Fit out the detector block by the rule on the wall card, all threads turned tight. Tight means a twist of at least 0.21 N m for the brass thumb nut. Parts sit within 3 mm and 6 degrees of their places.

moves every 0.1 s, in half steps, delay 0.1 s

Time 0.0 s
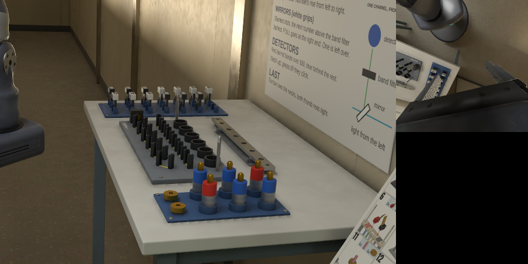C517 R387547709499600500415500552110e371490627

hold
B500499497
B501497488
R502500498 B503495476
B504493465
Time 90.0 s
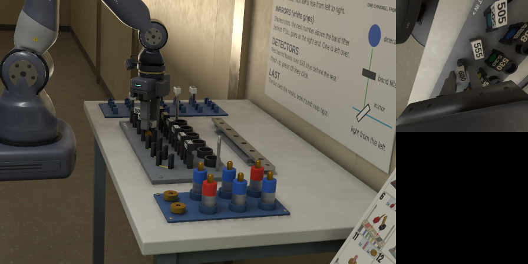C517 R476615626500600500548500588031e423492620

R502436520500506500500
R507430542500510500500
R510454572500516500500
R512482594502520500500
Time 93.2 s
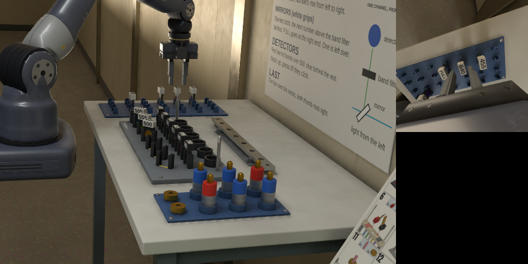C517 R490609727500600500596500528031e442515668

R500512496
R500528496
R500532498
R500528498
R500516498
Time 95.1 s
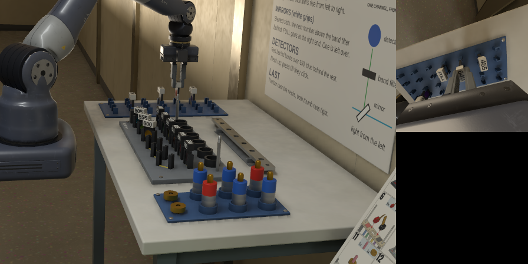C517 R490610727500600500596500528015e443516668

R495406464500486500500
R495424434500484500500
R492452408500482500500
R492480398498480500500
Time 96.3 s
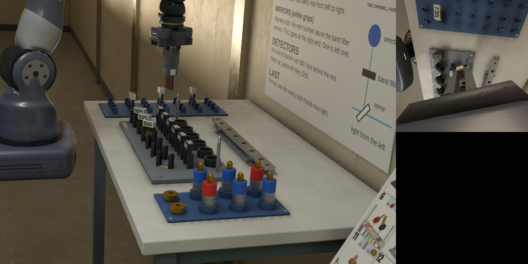C517 R485591671500600501577499563015e423493632

R490498390498482500500
R492498390498482500500
R492498390498482500500
R492498390498480500500
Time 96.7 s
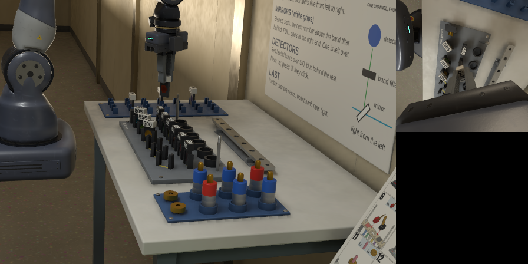C517 R483591647500600500568500574015e415491623

R492500392498480500500
R492502390498482500500
R492512394498482500500
R494526404498482500500
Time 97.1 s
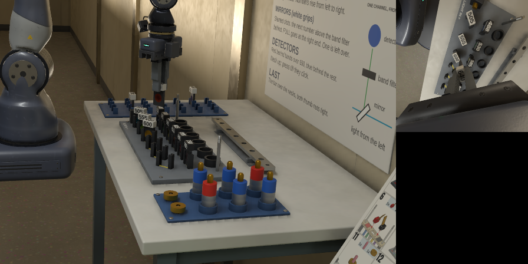C517 R481592624500600501557499582015e409490619

R496546430498486500500
R499560460498490500500
R500550484
R500532494
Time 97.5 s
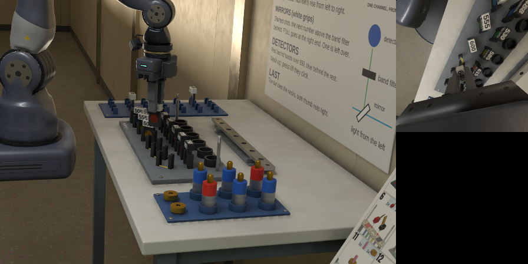C517 R480602612500600500548500588015e414490617

R500514498
hold
hold
hold
hold
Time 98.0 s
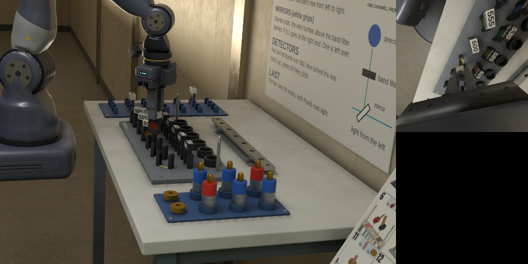C517 R480605611500600500548500588015e417491617

R500500502
hold
hold
R500500500
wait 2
R502502500500500502500
R502506502500500504500
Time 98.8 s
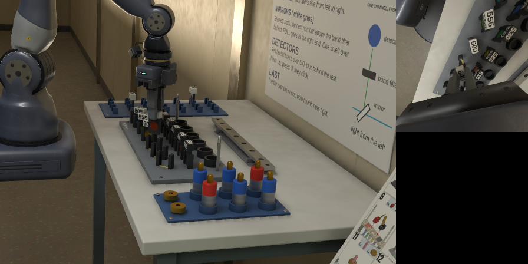C517 R480605612500600500548500588015e417491617

R502506500500500504500
R500508500
R500512500
R498516500
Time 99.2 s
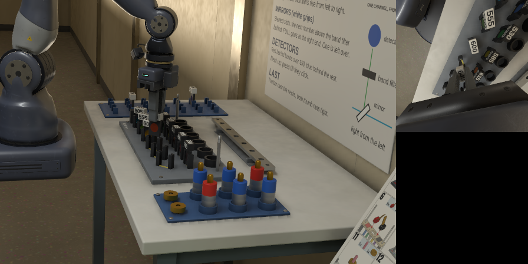C517 R481606612498600500548501588015e420491617

R498528500
R500536500
R500532500
R498522500
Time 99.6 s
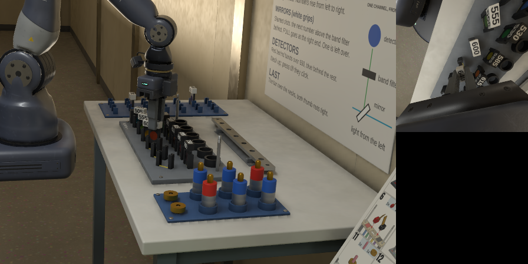C517 R480612612498600500548501588015e424492617

R498510500
hold
R500500500
hold
R500500500500500500516
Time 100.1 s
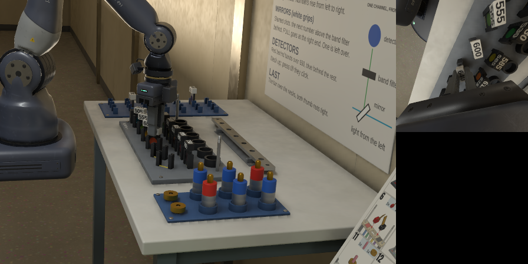C517 R480615612498600500548501588015e427493616

hold
hold
hold
hold
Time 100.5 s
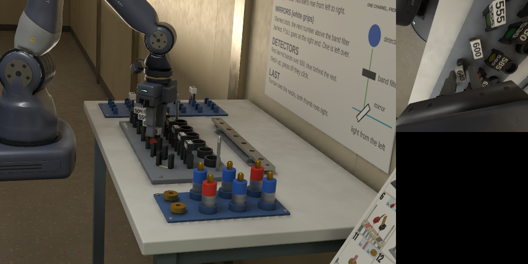C517 R480615612498600500548501588031e427493616

hold
R498480500
R498458502
R494438520500506500500
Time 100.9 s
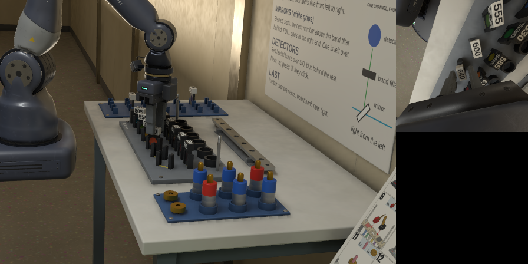C517 R480612612498600500548501588031e425493616

R489432544500512500500
R482452570500518500500
R476482591502522500500
R472498601502526500500
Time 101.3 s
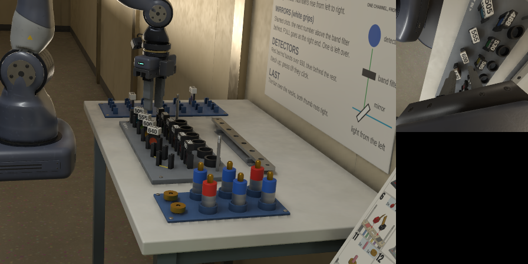C517 R477601623498600500557501582031e414490619

R472500601502528500500
R474500601502526500500
R472500603502526500500
R472500603502526500500
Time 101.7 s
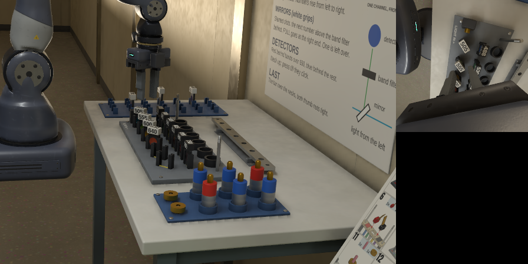C517 R472601645499600500572501569031e411490621

R472500603502528500500
R472502601502528500500
R474502601502526500500
R474502601502526500500
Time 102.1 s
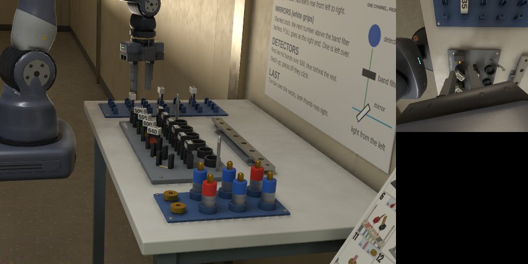C517 R466601667499600499585501553031e413491626

R472502603502528500500
R472502601502526500500
R474506599502526500500
R480524574502520500500
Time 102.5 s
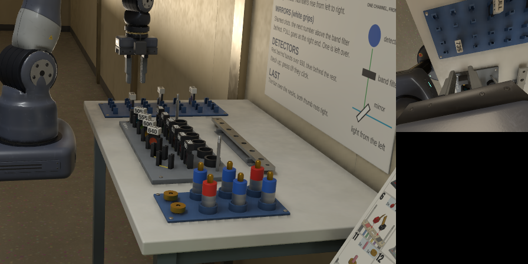C517 R460601689500600499593500535031e417492635

R487542550502512500500
R495540526
R498528508
hold
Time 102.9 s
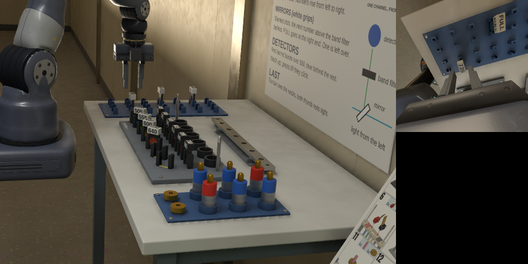C517 R458608699500600499596500528031e421496645

R500504498
hold
hold
R500514498
R500530498
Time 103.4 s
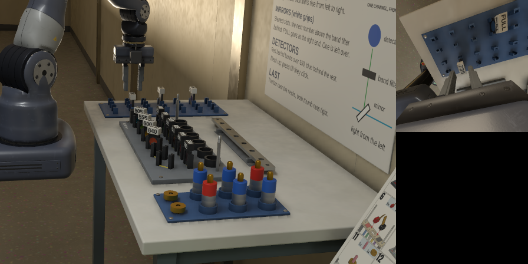C517 R458610699500600500596500528031e422496646

R500534498
R498528498
R498516498
hold
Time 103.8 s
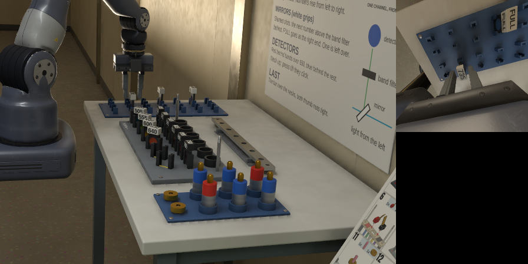C517 R458616699500600500596500528031e424498650

hold
R500498498502500500469
hold
hold
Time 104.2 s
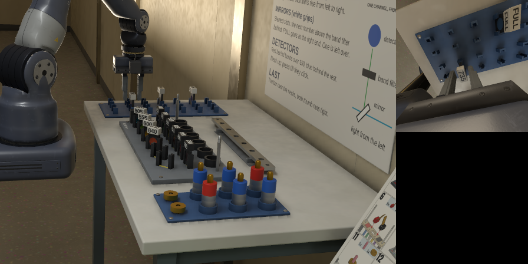C517 R458617699500600500596500528031e424498650

hold
hold
hold
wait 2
R500478498
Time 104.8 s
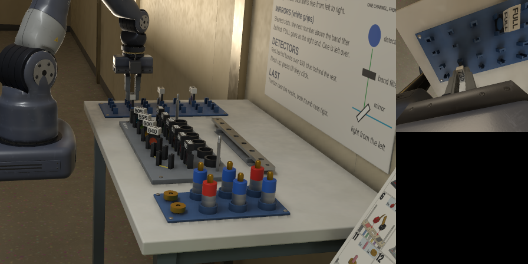C517 R458617699500600501596500528015e424498650

R500452498
R502422496500496500500
R504404490498492500500
R509408464498486500500
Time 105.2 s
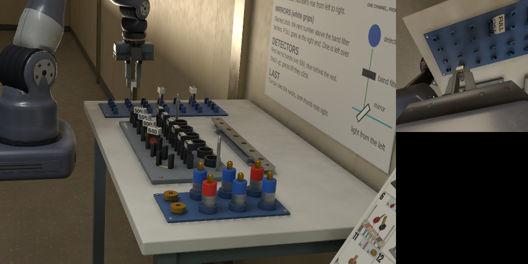C517 R458605699500600501595500530015e421495645

R515422438500480500500
R522454413500480500500
R526480397498480500500
R528496393498478500500
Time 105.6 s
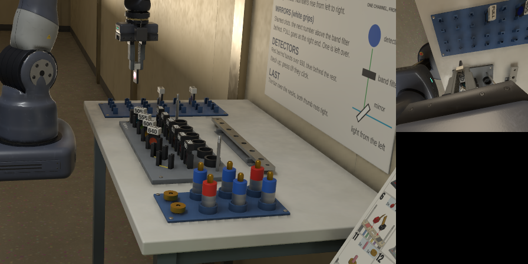C517 R462591684500600501590500543015e413491631

R530500391498478500500
R530500393498480498500
R528500393498480498500
R528500393498480500500
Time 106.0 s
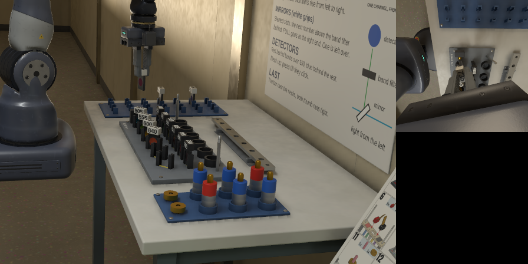C517 R468591661500600501582499557015e408490622

R528500391498480500500
R528502391498478500500
R530502391498478500500
R530500393498480500500
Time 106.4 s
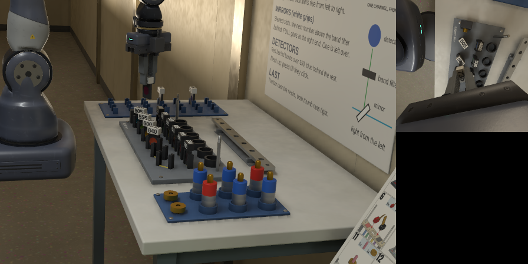C517 R473591638500600501572499569015e404490619

R528500393498480500500
R528500391496478498500
R530504391496478498500
R528516397498480500500
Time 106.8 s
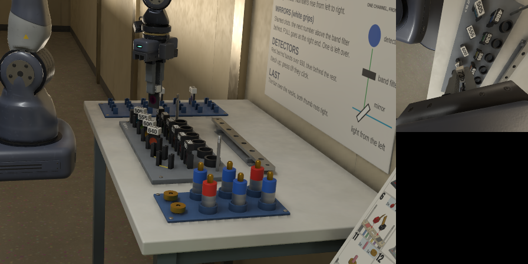C517 R479591616500600501560499580015e406490618

R526528403498480500500
R518548432498484500500
R511562460498490500500
R506554482498494500500
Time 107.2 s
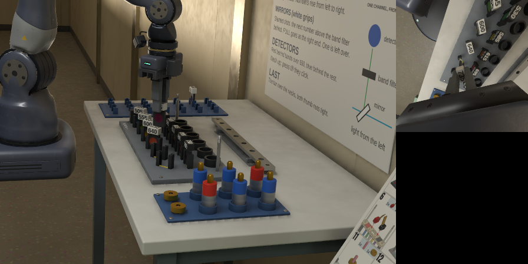C517 R484599599500600501550499587015e416491615

R502532494
R500514500
hold
hold
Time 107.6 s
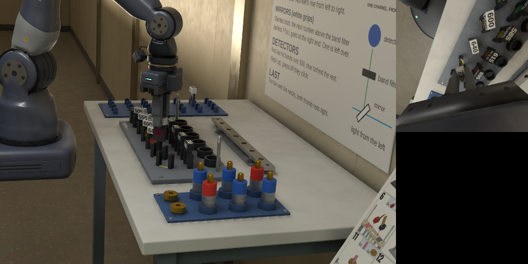C517 R484605597500600500548500588015e422492613

hold
R502502500502500502500
R504506500
R502508500502500502500
R500510500
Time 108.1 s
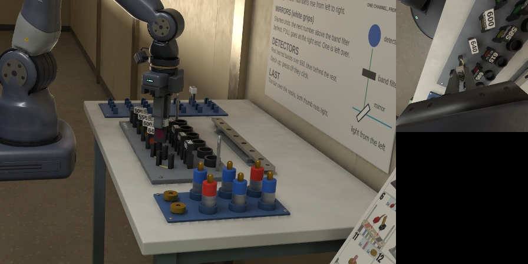C517 R485606597499600501548500588015e423492613

R500512500
R498518500
R498528500
R500536500
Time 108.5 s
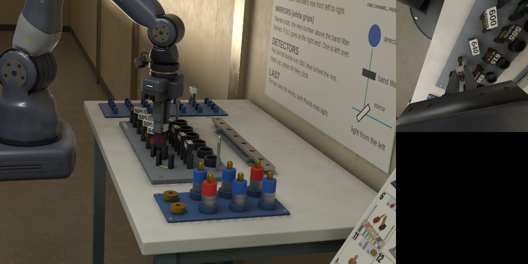C517 R484609597499600501548499588015e426493612

R500532500
R500522500
R500510500
hold
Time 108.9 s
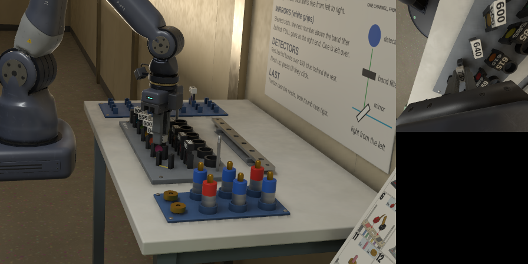C517 R485615597498600501548500588015e431494611

hold
R500500500500500500516
hold
hold
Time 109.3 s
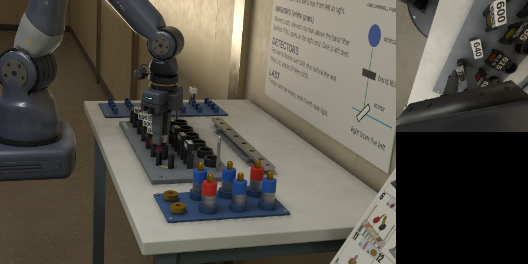C517 R485616597498600501548500588025e431494611

hold
hold
hold
R498476500
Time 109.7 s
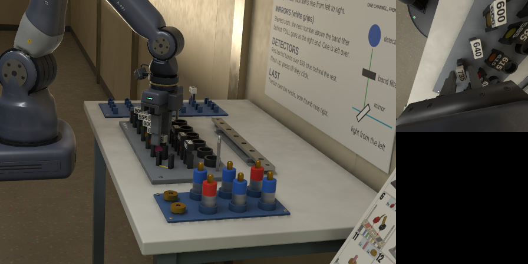C517 R485616597499600501548500588031e431494611

R498450504500502500500
R499432528500506500500
R497432556500510500500
R494454584500514500500
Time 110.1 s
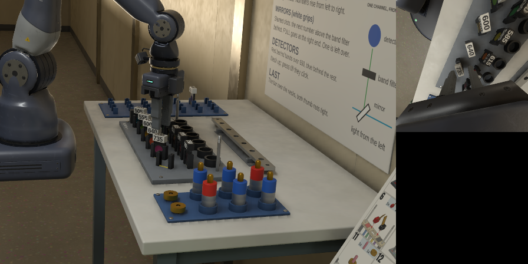C517 R484605602499600501551500586031e424492613

R492484606500518500500
R495498614500520500500
R495500616502522500500
R493502614502522500500
